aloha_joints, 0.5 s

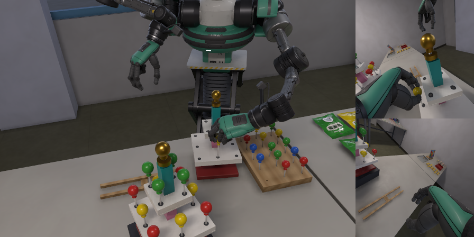R joints 132 44 -118 112 77 -88 111, 507 -188 323, 6 6 -100, 70 -71 0, 45, tips 15 17 125, 23 77 125, 7 77 125, -10 41 66, -22 39 59. L joints 67 18 -44 46 100 -80 -53, 590 64 183, -25 -35 -90, -34 91 -26, 17, tips 15 -30 124, 24 -62 126, 6 -62 125, -10 -43 56, -22 -42 51. Torso joints 292. Base. Camera 1322 111 754, -80 -20 -56, -21 98 -6
[1.173, 0.320, -0.774, 0.796, 1.754, -1.403, -0.921, 0.18, 0.015, -0.030, 0.124, 0.024, -0.062, 0.126, 0.006, -0.062, 0.125, -0.010, -0.043, 0.056, -0.022, -0.042, 0.051, 2.296, 0.762, -2.059, 1.957, 1.347, -1.527, 1.940, 0.47, 0.015, 0.017, 0.125, 0.023, 0.077, 0.125, 0.007, 0.077, 0.125, -0.010, 0.041, 0.066, -0.022, 0.039, 0.059, 0.292, 0.000, 0.000, 0.000]

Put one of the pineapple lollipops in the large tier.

[1.172, 0.342, -0.817, 0.820, 1.793, -1.378, -0.917, 0.02, 0.017, -0.044, 0.120, 0.023, -0.054, 0.123, 0.006, -0.057, 0.123, -0.011, -0.043, 0.055, -0.022, -0.042, 0.051, 2.297, 0.763, -2.057, 1.957, 1.348, -1.528, 1.939, 0.47, 0.015, 0.017, 0.124, 0.024, 0.076, 0.126, 0.007, 0.077, 0.125, -0.010, 0.041, 0.065, -0.021, 0.039, 0.059, 0.291, 0.000, 0.000, 0.000]
